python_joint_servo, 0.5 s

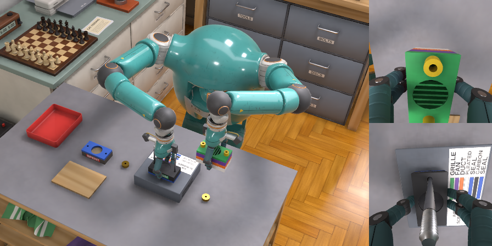R joints 125 43 -79 80 102 -92 -107, 554 -33 74, 0 0 -100, -99 14 0, 52, tips 0 -34 145, 12 35 146, -12 35 146. L joints 135 55 -79 75 109 -104 -137, 566 138 199, 0 1 -100, 99 -14 0, 48, tips 0 33 145, 12 -33 146, -12 -33 146. Torso joints 370. Base. Camera 1637 357 1366, -70 -21 -68, -32 95 3
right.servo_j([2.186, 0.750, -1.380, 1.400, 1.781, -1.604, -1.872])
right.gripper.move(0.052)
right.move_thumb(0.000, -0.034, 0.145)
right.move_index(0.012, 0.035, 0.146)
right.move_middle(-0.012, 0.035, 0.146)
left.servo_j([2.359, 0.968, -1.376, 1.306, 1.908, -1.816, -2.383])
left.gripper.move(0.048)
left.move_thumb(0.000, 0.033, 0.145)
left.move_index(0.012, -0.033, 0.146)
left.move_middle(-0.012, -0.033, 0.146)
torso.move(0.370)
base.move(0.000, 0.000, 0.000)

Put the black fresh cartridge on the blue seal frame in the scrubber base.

right.servo_j([2.186, 0.750, -1.380, 1.401, 1.781, -1.603, -1.871])
right.gripper.move(0.072)
right.move_thumb(0.000, -0.045, 0.145)
right.move_index(0.012, 0.044, 0.146)
right.move_middle(-0.012, 0.044, 0.146)
left.servo_j([2.360, 0.967, -1.375, 1.306, 1.909, -1.817, -2.383])
left.gripper.move(0.033)
left.move_thumb(0.000, 0.009, 0.139)
left.move_index(0.012, -0.015, 0.142)
left.move_middle(-0.012, -0.012, 0.141)
